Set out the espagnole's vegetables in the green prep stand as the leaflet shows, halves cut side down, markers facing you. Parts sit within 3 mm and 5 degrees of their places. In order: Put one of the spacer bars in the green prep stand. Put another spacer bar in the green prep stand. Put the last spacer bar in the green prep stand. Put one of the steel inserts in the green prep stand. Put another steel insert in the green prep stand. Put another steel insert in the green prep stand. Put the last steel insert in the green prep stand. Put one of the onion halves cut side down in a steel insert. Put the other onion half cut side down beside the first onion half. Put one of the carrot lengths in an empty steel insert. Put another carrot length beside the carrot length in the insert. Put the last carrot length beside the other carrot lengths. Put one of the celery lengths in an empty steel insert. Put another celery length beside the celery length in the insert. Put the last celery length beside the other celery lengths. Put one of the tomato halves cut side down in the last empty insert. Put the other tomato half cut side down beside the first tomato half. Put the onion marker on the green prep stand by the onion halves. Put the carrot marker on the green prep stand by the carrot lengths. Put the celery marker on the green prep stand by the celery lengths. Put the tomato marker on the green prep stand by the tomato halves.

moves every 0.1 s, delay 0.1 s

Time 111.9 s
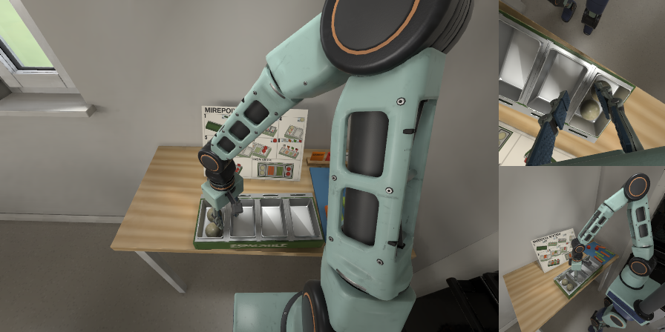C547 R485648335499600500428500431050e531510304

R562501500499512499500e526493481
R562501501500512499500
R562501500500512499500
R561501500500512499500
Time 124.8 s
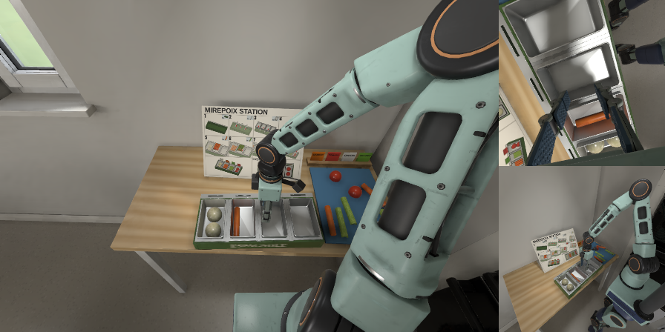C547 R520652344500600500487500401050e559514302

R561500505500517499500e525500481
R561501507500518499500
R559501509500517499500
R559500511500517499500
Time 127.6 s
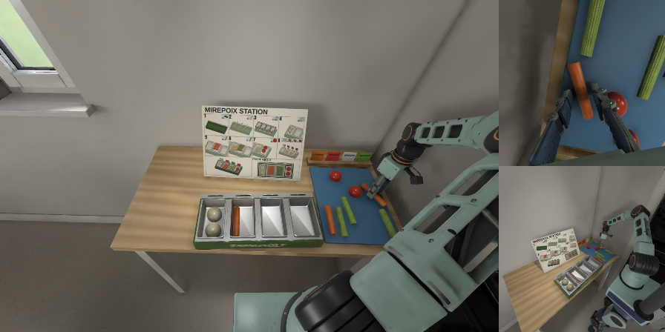C547 R624667373500600500411500454036e600548305

hold
hold
R500500500500500500479
hold
hold
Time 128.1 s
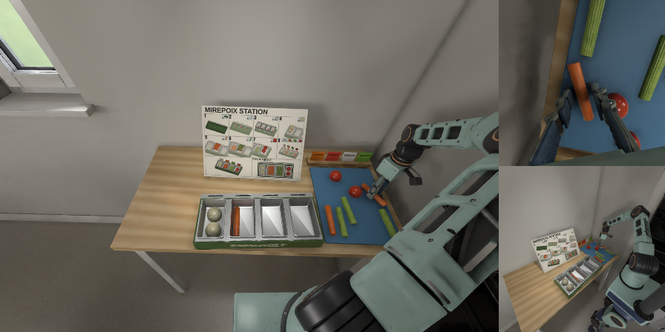C547 R624667373500600500411500454031e600548305

hold
hold
hold
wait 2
R499489500
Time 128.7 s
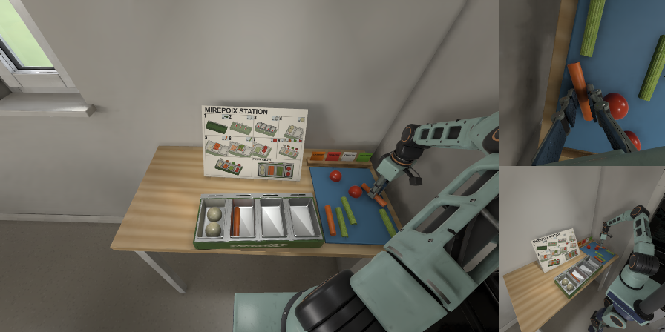C547 R624667373500600500411500454020e600548305

R497477499500501500500
R486466497
R472463493500502499500e483467487
R458469490500504499500
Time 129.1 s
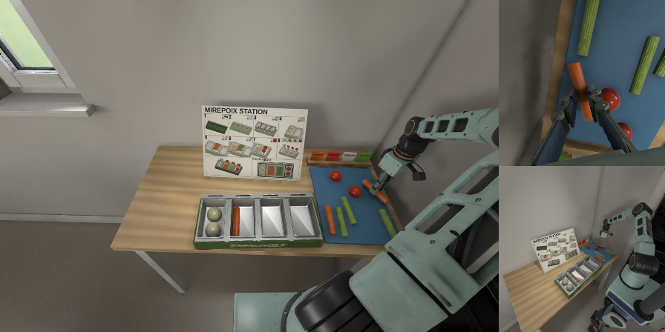C547 R619656372501600501411501455020e594537300

R446479488500506499500
R441489487500507499500
R440495486500507498500
R439499485500507498500
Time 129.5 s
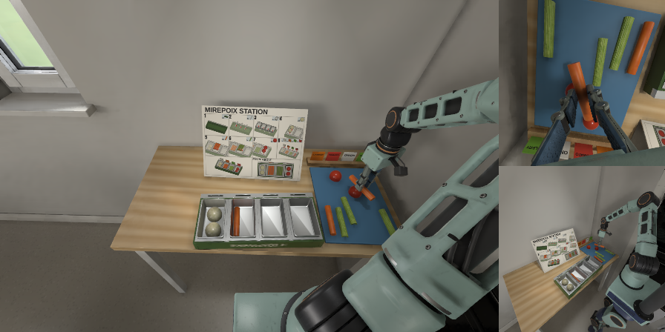C547 R599648367503600502408504462020e584525298

R439500485500507499500e468480501
R440499486500507499500e470484501
R439500485500507499500
R440500486500506498500
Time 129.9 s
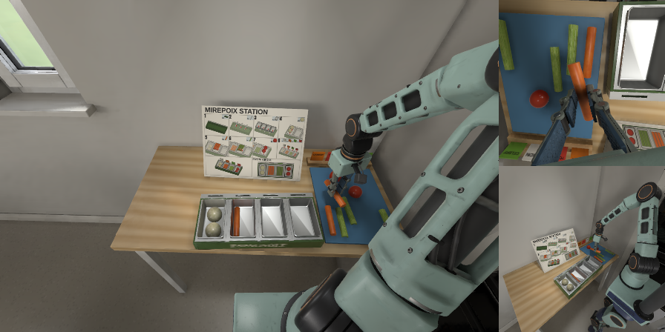C547 R572648361507600502404507473020e568515298

R440500486500507498500
R441500486500507499500
R440500486500507499500
R440500485500507498500e471497506
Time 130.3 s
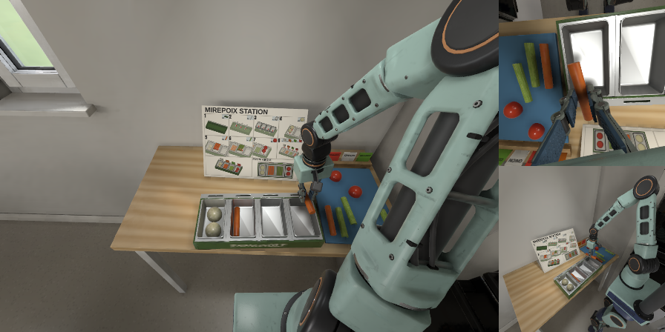C547 R545648354511599502402511483020e552510300

R440500486500507498500
R440500486500507498500
R440500486500506499500
R445503487500504499500
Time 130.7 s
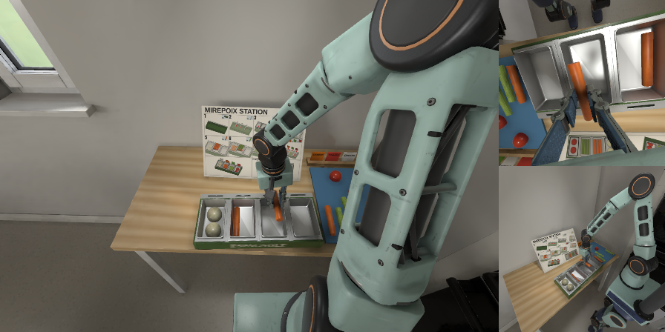C547 R518648348515599502401515493020e538510303

R453506488499503500500
R468510493
R483512496
R494508499e499505508
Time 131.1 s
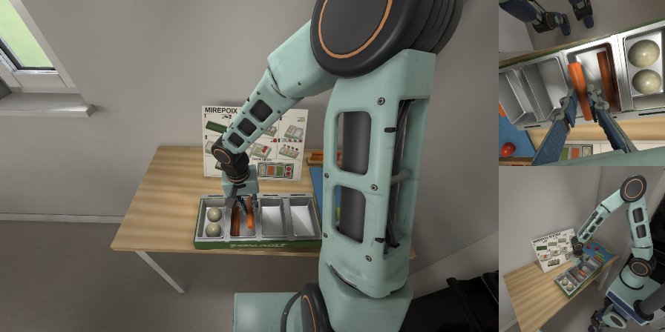C547 R498651343517599500401517498020e527513308

Re502502503
hold
hold
R499504500
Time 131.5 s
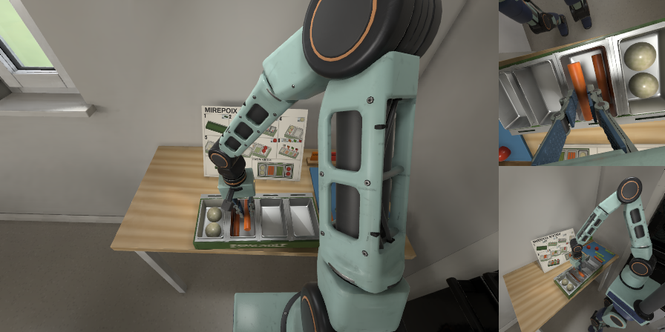C547 R496653343516599500401516498020e527514310

R498509500501501500500
R499516500
R499521499
R500521500
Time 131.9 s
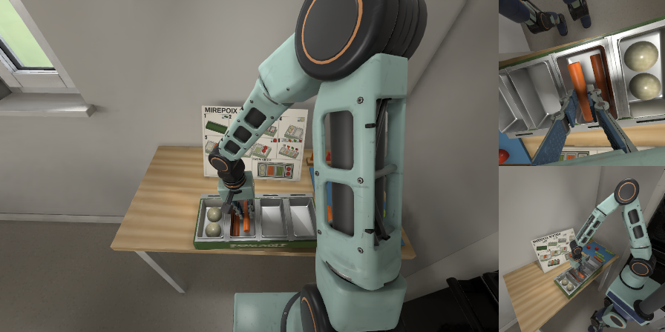C547 R496657343516599501401516499020e525516313

R500518500
R500511500
R500505500
R500502499
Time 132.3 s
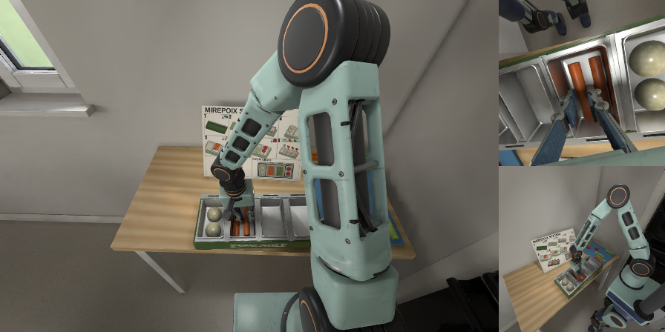C547 R496665343516599501401516499020e522520317

hold
R500500500
hold
R500500500500500500510
R500500500500500500504
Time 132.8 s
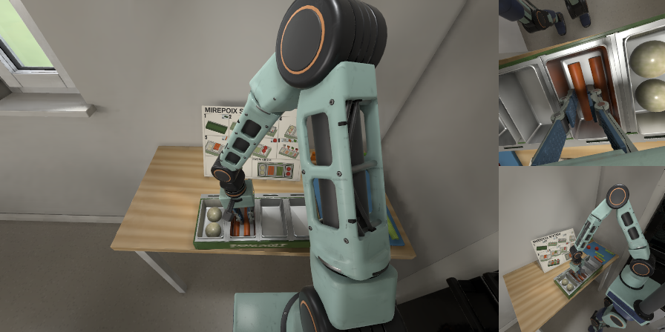C547 R496665343516599501401516499020e521520318

R500499500
R499494500
R498488500
R497484500499502500500
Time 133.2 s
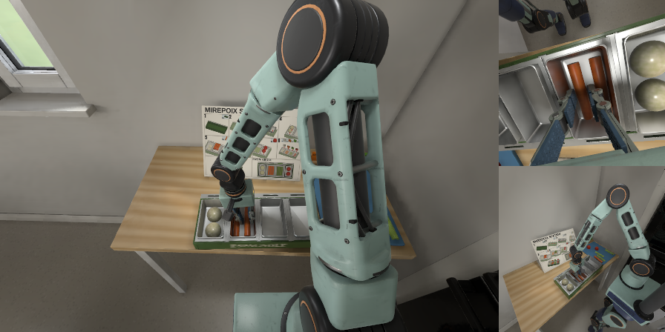C547 R496664342515599501401515499024e522520317

R496482501498507500500
R495484502496516502500e513498499
R495486502494526504500e516501503
R496491502492536506500e518503505
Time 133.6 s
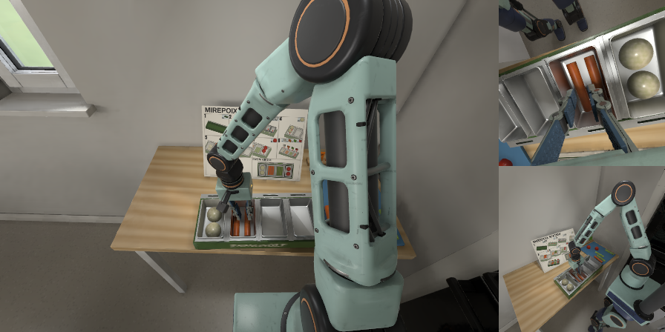C547 R494657343514599496402514511024e526517314

R496495502492543508540e521504506
R498498501493547510540e526502502
R499500500494549512540
R500501499496549513540
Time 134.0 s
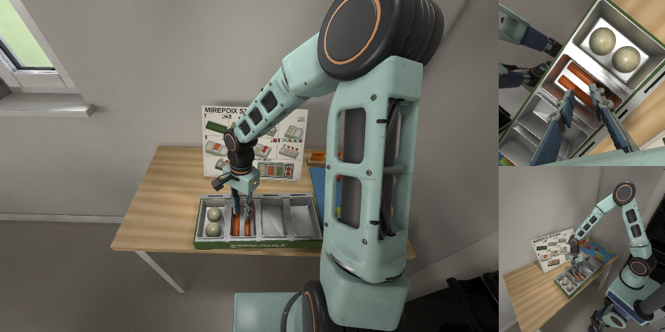C547 R492654343495598482425508565035e535518315

R500502499499547512534
R501502498501540510500
R501502498502531508500
R501501499501517505500
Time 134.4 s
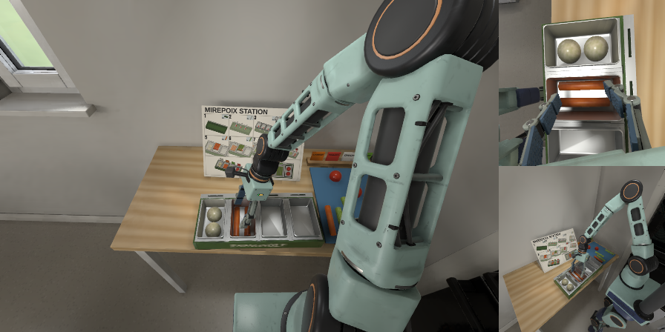C547 R492655343467594493483502599082e546516311

hold
R500500500500500500500
hold
R500501499
